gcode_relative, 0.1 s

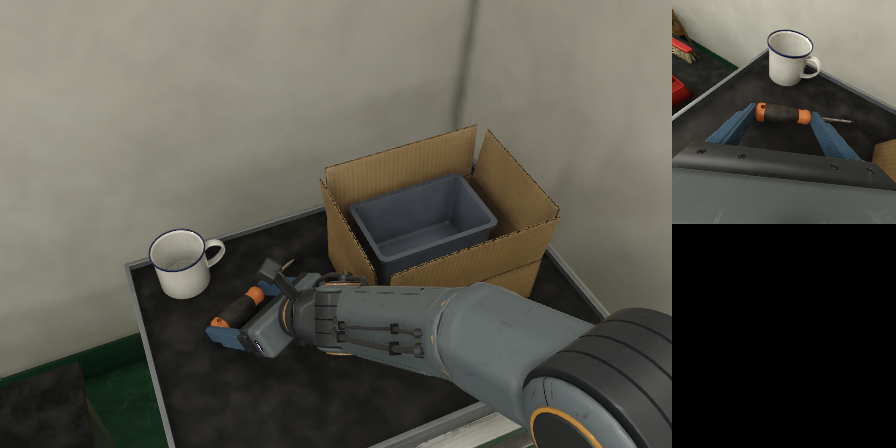R 449 740 23, 23 73 -64, 95 -30 1, 101. Camera -37 366 858, 62 27 -73, 38 -92 -2

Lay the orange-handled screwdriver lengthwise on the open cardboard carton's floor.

G91 G1 X-3.1 Y2.5 Z10.9 A0.4 B-0.3 C0.2 S91.9
